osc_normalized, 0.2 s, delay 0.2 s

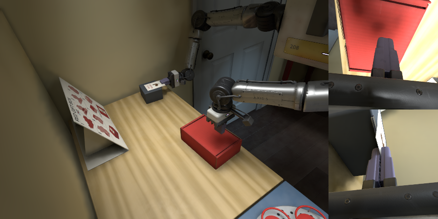R 430 -608 76, 97 -24 0, 0 0 100, 0. L 552 -63 147, 0 0 -100, 100 -4 0, 0. Base. Camera 1008 279 694, -42 -66 -62, -79 60 -10

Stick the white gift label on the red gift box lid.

[0.000, 0.016, 0.146, 0.000, 0.000, 0.000, 0.99, 0.000, 0.000, 0.000, 0.000, 0.000, 0.000, 1.00, 0.000, 0.000, 0.000]
